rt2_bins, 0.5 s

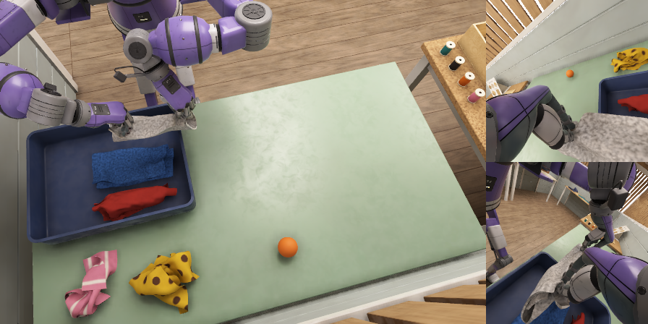R 466 -100 217, 0 0 -100, -20 98 0, 0, tips 23 43 123, 23 58 127, 4 49 123, -12 48 121. L 467 69 217, 0 0 -100, -79 -61 0, 0, tips 12 -32 124, 21 -45 124, 8 -49 126, -12 -47 122. Base. Camera 968 138 1040, -36 9 -93, 22 98 1

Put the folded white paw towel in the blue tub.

0 128 128 128 128 128 128 255 128 128 128 128 128 128 128 128 128 128 128 128 128 128 128 128 128 128 255 128 128 128 128 128 128 128 128 128 128 128 128 120 104 128
